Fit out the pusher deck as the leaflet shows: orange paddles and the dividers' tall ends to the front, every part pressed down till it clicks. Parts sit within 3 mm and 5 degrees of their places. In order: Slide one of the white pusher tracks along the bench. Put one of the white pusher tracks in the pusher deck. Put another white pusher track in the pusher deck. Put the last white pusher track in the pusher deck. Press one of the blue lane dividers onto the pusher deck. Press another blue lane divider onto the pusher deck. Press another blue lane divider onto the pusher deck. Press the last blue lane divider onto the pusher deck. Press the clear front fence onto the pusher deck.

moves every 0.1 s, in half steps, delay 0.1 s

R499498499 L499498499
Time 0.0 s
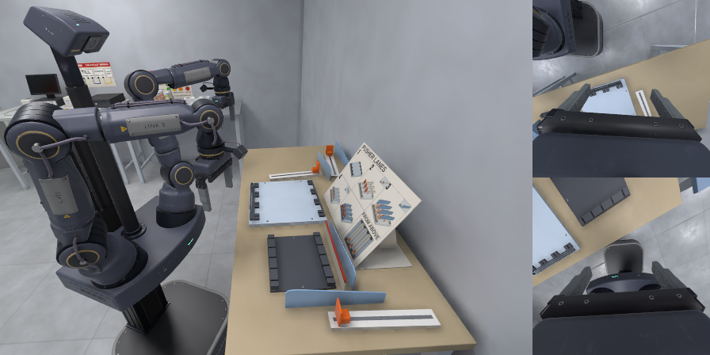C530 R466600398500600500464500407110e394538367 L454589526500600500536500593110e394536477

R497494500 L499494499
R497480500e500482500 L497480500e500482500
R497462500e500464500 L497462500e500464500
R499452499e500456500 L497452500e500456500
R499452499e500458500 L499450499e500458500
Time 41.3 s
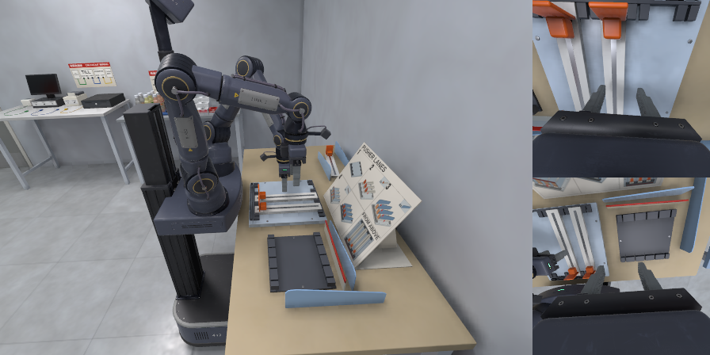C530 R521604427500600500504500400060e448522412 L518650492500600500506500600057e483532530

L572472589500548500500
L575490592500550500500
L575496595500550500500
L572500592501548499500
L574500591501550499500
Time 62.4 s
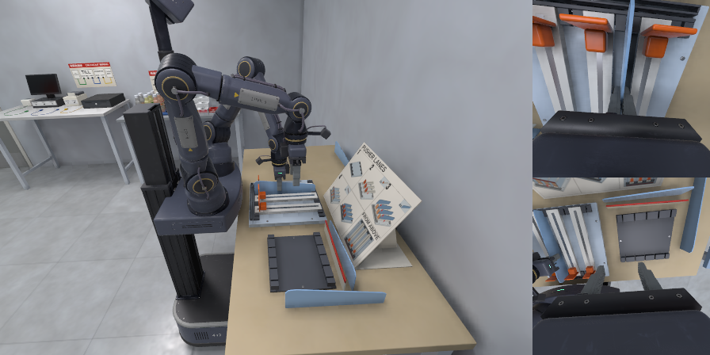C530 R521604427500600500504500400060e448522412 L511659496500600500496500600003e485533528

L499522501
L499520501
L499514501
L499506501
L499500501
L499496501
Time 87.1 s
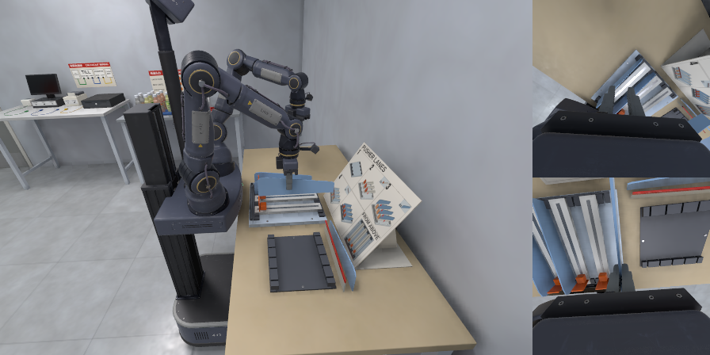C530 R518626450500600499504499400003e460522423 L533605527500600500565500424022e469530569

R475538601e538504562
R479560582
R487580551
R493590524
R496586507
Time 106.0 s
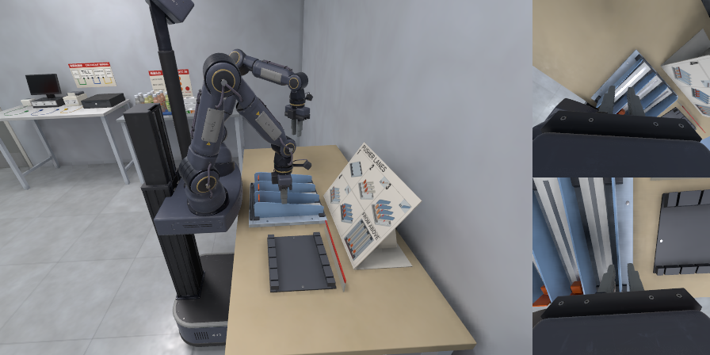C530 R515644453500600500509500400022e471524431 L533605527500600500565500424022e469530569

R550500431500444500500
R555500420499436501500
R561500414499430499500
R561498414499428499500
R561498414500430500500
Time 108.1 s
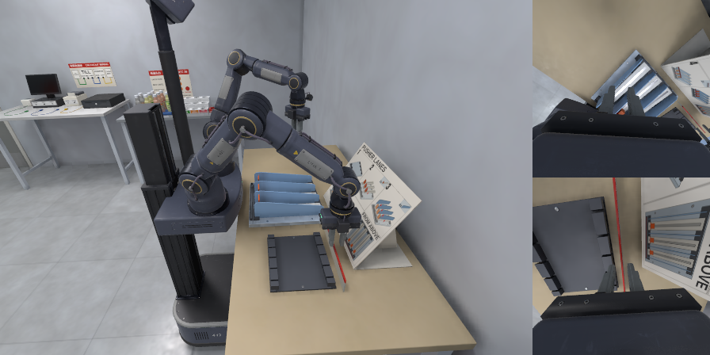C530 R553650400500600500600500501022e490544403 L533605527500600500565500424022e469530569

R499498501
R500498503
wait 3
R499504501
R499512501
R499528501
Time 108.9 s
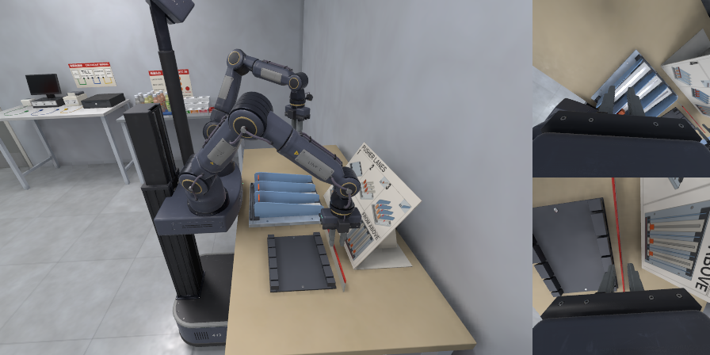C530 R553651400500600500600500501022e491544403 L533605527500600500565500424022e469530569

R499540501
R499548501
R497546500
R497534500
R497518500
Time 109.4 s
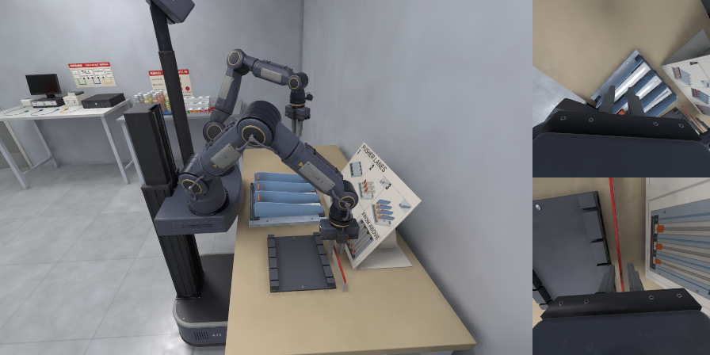C530 R553662400500600500600500501022e496549403 L533605527500600500565500424022e469530569

R499506501
hold
hold
R499498501499500499478
hold
R497498500500500500500
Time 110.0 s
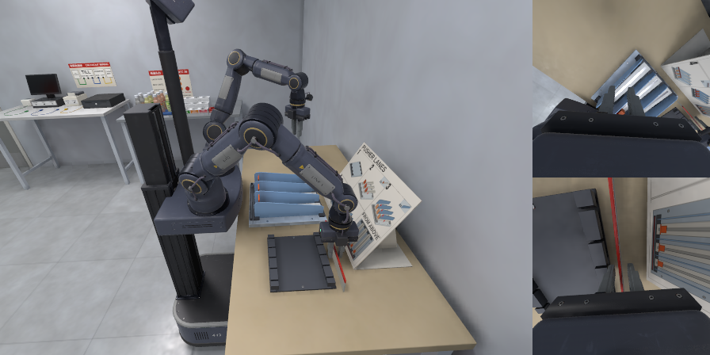C530 R554664400500600500600500501022e497550403 L533605527500600500565500424022e469530569

hold
hold
R499498501
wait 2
R499488501
R497472503
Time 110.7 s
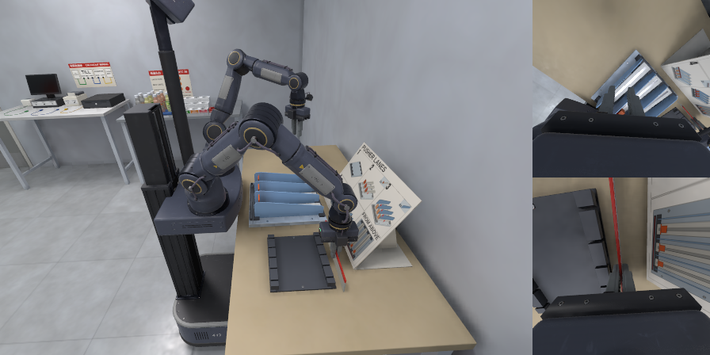C530 R553664400500600500600500501004e497550403 L533605527500600500565500424022e469530569

R489442511
R475418526
R454402547
R433400569
R421418582500498500500
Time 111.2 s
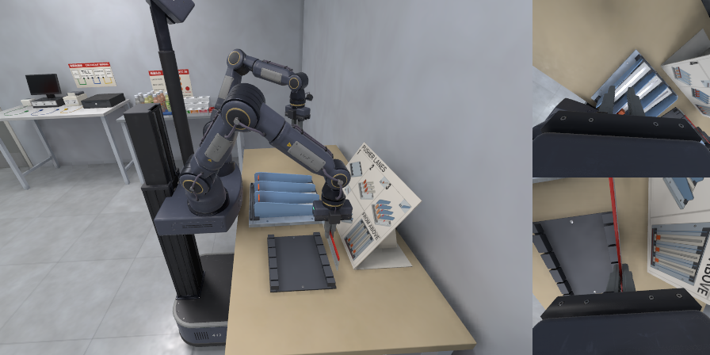C530 R546644408501600500600499501003e486539406 L533605527500600500565500424022e469530569

R415442590
R412468593
R412490593
R411498595501498501500
R414498592
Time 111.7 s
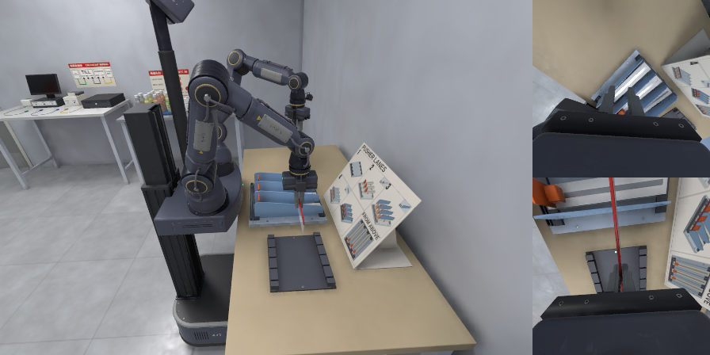C530 R524634432501600499600499502003e467527412 L533605527500600500565500424022e469530569

R411500592
R409500593
R411500595
R412500593501498501500
R412500593
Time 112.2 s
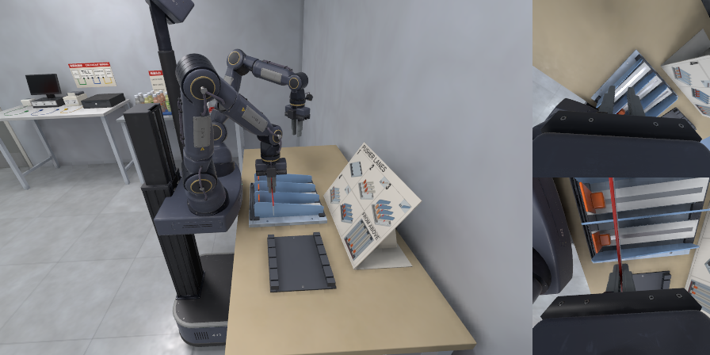C530 R501634458501600499600499503003e459523415 L533605527500600500565500424022e469530569

R414502592
R423512579
R436526566
R457552544
R479570524
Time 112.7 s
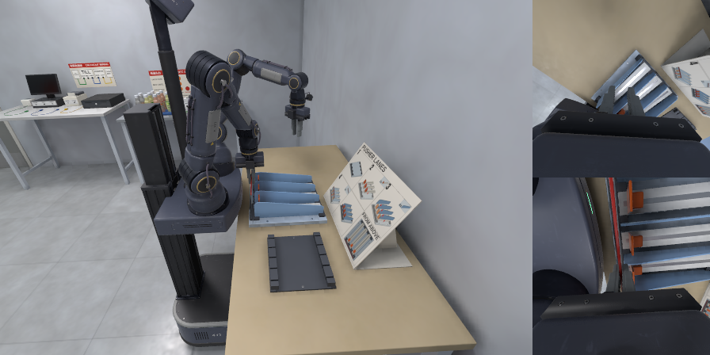C530 R480640479501600499600499504003e467523430 L533605527500600500565500424022e469530569

R492574509
R496566501e542518574
R497546500e523512556
R497524500500498500500
hold
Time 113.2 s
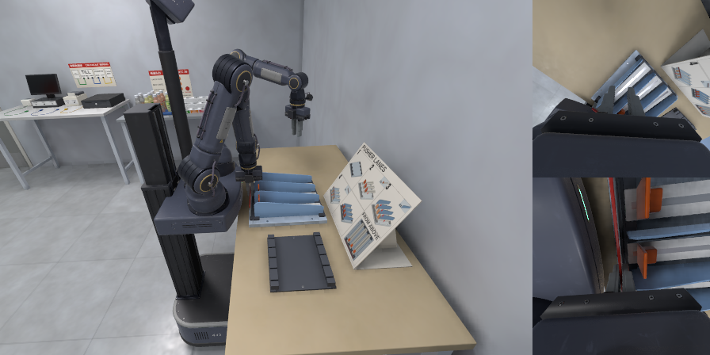C530 R479655480500600500600500504003e477526444 L533605528500600500565500424022e469530569

hold
hold
hold
R499500499
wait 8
R499500499
R500502497500502500500
R500504500
R500508500
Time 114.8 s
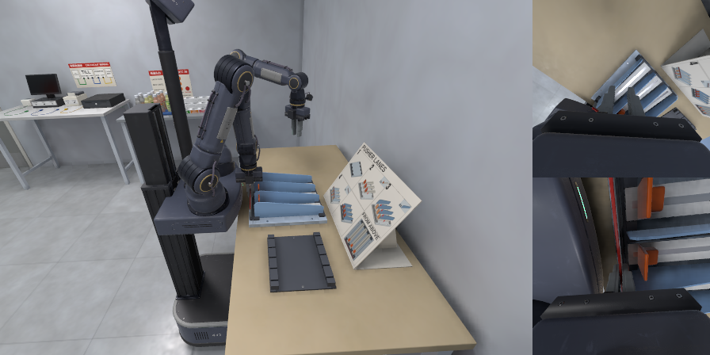C530 R480656480500600500600500504003e478527446 L533605527500600500565500424022e469530569

R499508499
R497508500
R497506500
R499506499
R499504499
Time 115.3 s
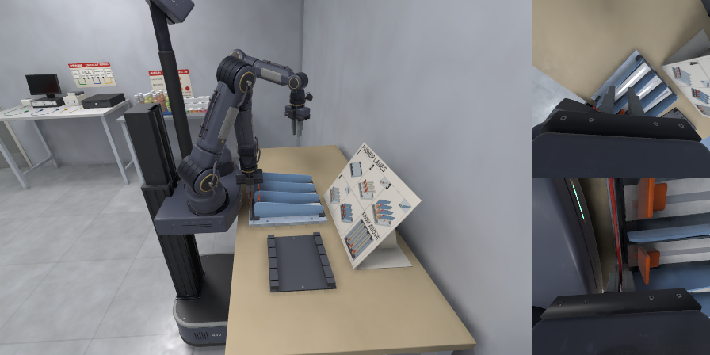C530 R480658480500600500600500503003e479528449 L533605527500600500565500424022e469530569

hold
hold
R499506499
R499512499
R499512499
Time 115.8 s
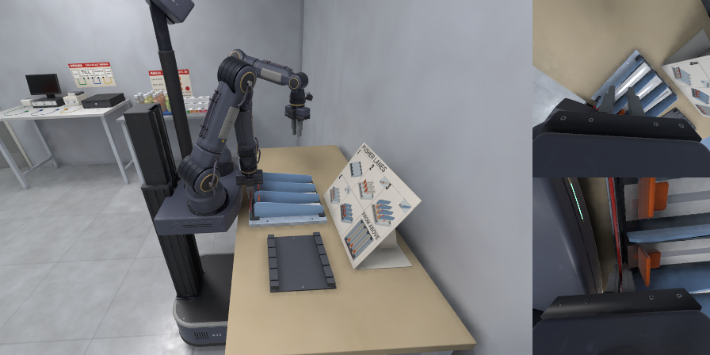C530 R480659480500600500600500504004e479528451 L533605527500600500565500424022e469530569

R499514499
R499516499
R499514499
R499510499
R499504499
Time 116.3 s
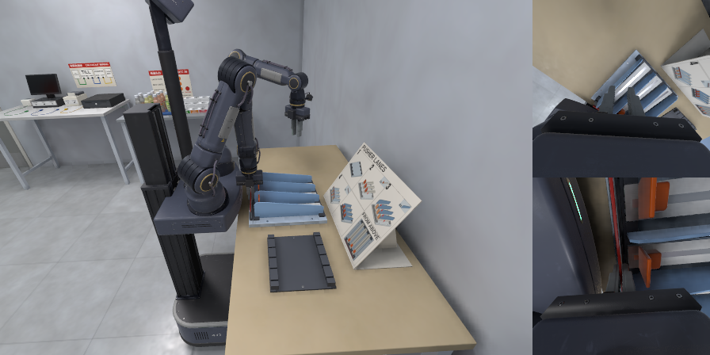C530 R480659480500600500600500504003e480528451 L533605527500600500565500424022e469530569

R499500499
R499496499
hold
hold
R499498499
R499500499500500500513
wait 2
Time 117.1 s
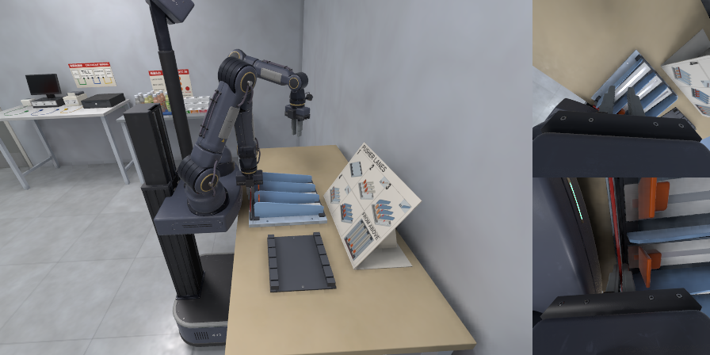C530 R480659480500600500600500504003e479528451 L533605527500600500565500424022e469530569

hold
hold
hold
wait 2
R499490499
R499476499
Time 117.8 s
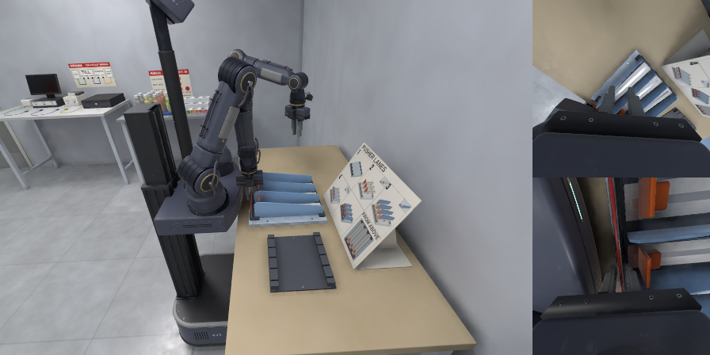C530 R480659480500600500600500504016e480528451 L533605527500600500565500424022e469530569

R499450499
R499426499500500500540
R499410499500500500540
R496402499500500500540
R497402500500500500540
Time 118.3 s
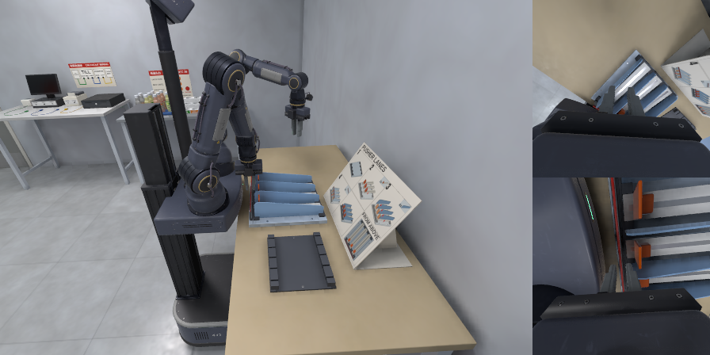C530 R480644480500600500600500503016e470523433 L533605527500600500565500424022e469530569

R497400500500500500540
R497402500499500501529
R499402499
R500404492
R500402480
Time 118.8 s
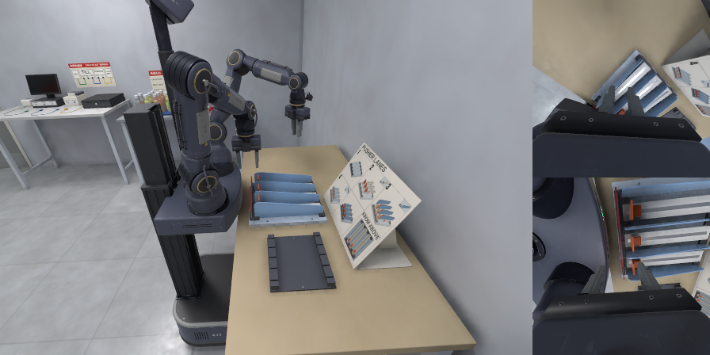C530 R480617480500600500600500503060e452522417 L533605527500600500565500424022e469530569

R499418458500500500500
R501442442
R501488450
R501532467
R501566484
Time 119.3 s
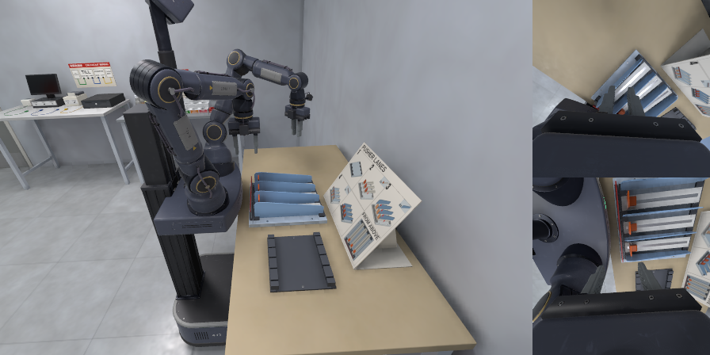C530 R480601469500600500600500503060e436524407 L533605527500600500565500424022e469530569

R499580496
R497576500
R497562500
R499538499
R499518499
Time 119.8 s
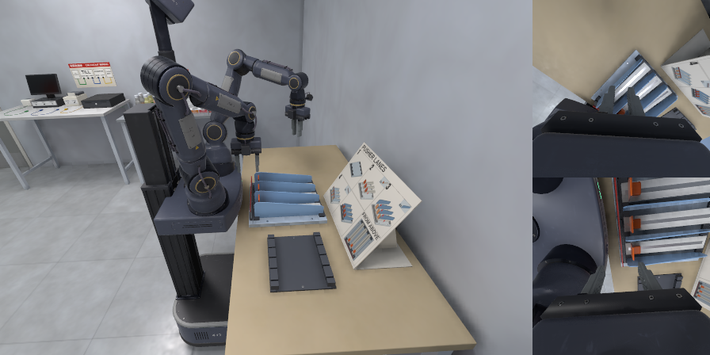C530 R480619468500600500600500503060e443523410 L533605527500600500565500424022e469530569

R497506500
hold
hold
hold
hold
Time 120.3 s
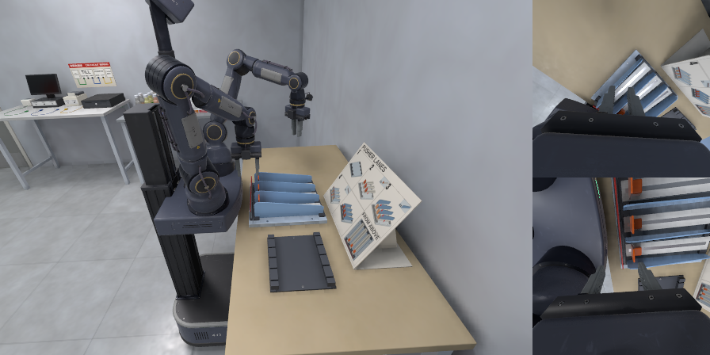C530 R480622468500600500600500503060e444523411 L533605527500600500565500424022e469530569

hold
hold
hold
hold
hold
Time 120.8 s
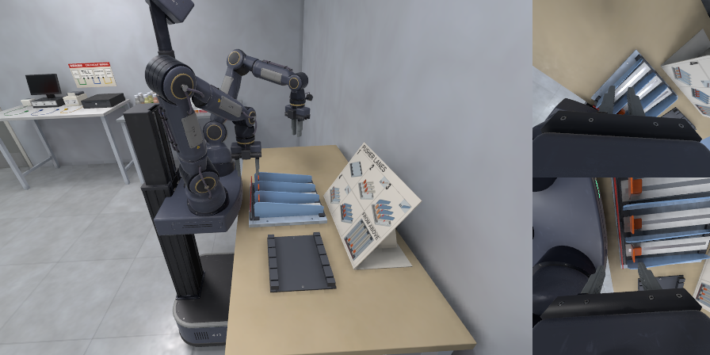C530 R480622468500600500600500503060e444523411 L533605527500600500565500424022e469530569

done
